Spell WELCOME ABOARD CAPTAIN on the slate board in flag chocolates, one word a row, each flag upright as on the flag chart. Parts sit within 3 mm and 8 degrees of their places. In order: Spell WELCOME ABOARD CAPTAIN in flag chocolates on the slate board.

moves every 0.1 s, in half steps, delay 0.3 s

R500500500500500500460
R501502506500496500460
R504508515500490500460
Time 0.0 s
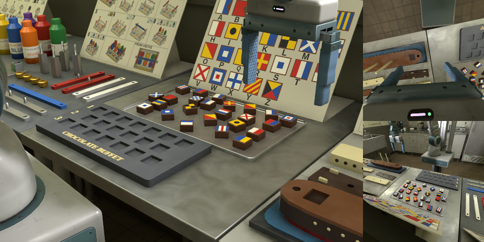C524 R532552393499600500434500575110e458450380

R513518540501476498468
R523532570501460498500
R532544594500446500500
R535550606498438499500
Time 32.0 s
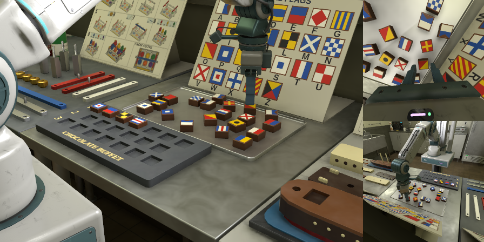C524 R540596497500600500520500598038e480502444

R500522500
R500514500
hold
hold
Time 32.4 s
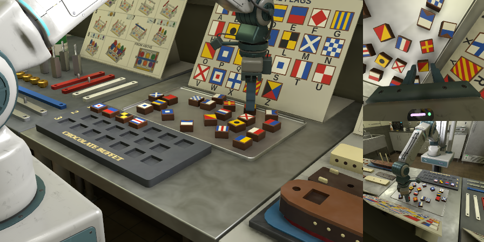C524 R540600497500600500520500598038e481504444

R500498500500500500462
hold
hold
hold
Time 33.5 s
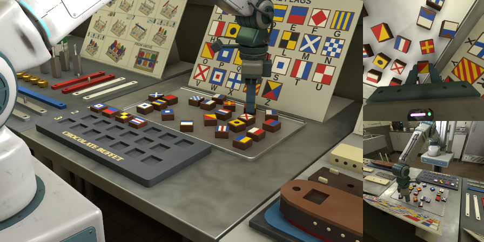C524 R540601497500600500520500598029e481505444

R463466480500454500500
R447480471500432500500
R436492462497418500500
R431500459497412500500
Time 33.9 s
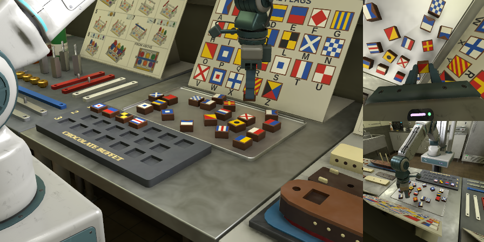C524 R539591497500600500513500599029e479498442

R430500460499412502500
R430500460499412502500
R429498462499412502500
R429500462500412500500
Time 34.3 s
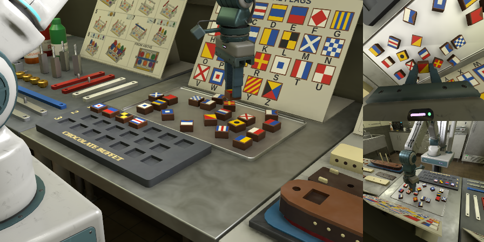C524 R527589490500600500461500592029e474485436

R430500463500412500500
R430500460500412500500
R430498460497410500500
R430498460497410500500
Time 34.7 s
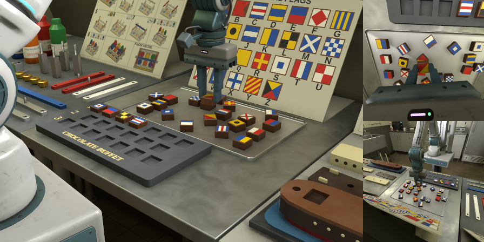C524 R512589482500600500415500552029e472475428

R430500463499412502500
R430504463500412500500
R432506461500414500500
R440512467500426500500
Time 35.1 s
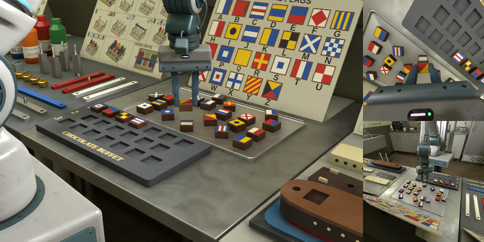C524 R498589474500600500400500492029e469468420

R454516475499444502500
R475516486499468502500
R489514494500486500500
R498510499
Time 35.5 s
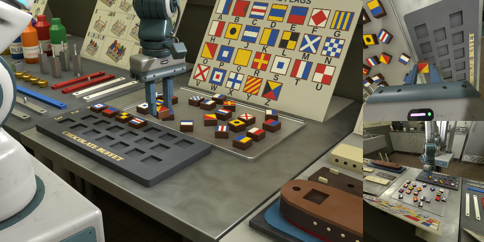C524 R485590467501600500422501438029e467463415

R500506500
hold
hold
hold
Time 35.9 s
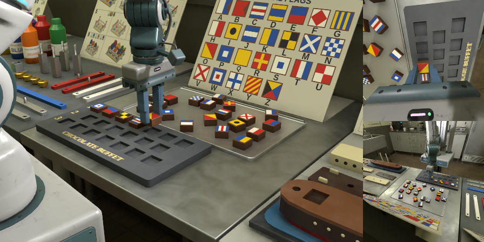C524 R481593465500600500432500427029e468464415

R500510500
R498520499
R498526499
R500524500500502500500
R500518500
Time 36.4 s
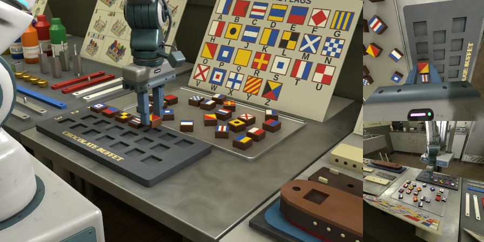C524 R481594465500600500432500427029e468464415

R500512500
R500504500
hold
hold
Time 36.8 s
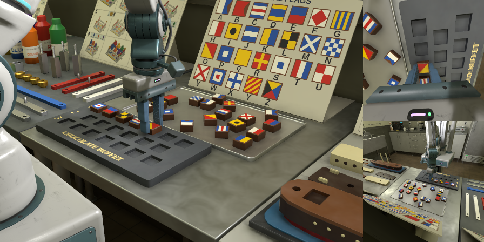C524 R481599465500600500431500428029e469467418

R500502500500500500510
R500502500500500500509
hold
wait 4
R500498500
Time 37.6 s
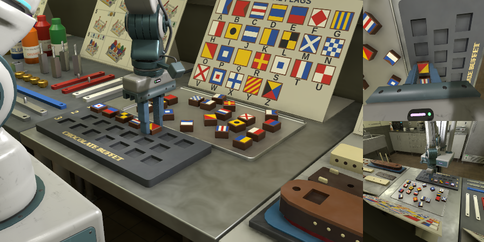C524 R481599465500600500431500428029e470467419

R500494500
R500486500
R500476500
R499468504
R500468523
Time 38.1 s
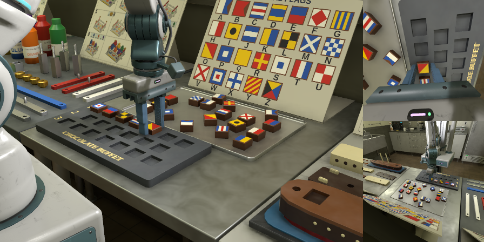C524 R481599465500600500431500427038e469467419

R501474553
R499484584
R500494610500502500500
R501500623
